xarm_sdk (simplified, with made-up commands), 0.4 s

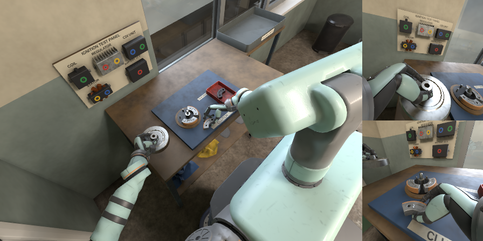R 441 -151 792, -8 73 -68, 99 10 0, 14, tips 13 19 105, 13 56 105, 5 36 62. L 506 110 894, 12 -81 -57, -99 -15 0, 12, tips 13 -22 104, 12 -55 105, 6 -38 52. Base. Camera 124 232 1529, 46 -33 -82, -68 -73 -9
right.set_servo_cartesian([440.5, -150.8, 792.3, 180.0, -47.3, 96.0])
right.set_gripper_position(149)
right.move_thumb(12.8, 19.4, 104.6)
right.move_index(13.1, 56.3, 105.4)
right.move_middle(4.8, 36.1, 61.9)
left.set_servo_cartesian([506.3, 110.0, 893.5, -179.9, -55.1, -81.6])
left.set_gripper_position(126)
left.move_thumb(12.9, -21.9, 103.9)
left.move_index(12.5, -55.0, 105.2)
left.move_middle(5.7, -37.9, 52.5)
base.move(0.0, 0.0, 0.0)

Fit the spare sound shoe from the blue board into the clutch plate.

right.set_servo_cartesian([440.5, -150.8, 792.0, 180.0, -47.4, 96.0])
right.set_gripper_position(0)
right.move_thumb(13.7, 33.4, 101.0)
right.move_index(14.5, 43.3, 101.5)
right.move_middle(5.8, 36.6, 59.4)
left.set_servo_cartesian([506.1, 110.0, 894.6, -179.9, -55.1, -81.6])
left.set_gripper_position(0)
left.move_thumb(17.7, -50.0, 92.0)
left.move_index(18.1, -26.9, 92.3)
left.move_middle(5.7, -37.9, 52.4)
